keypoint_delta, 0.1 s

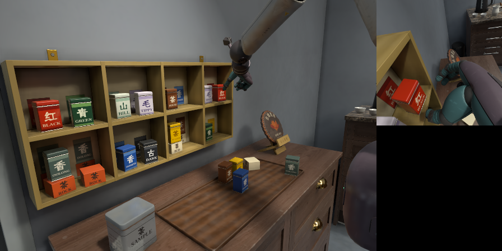R 186 62 982, -40 68 61, 84 0 55, 58, tips 15 10 124, 24 83 125, 6 83 125, -10 41 66, -21 40 60. Base. Camera 1241, -1 22 97, 100 4 0

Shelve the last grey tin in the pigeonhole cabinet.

R540525443524501533552501504t500497500i500503500m500503500r500500500l500500500 B500500500
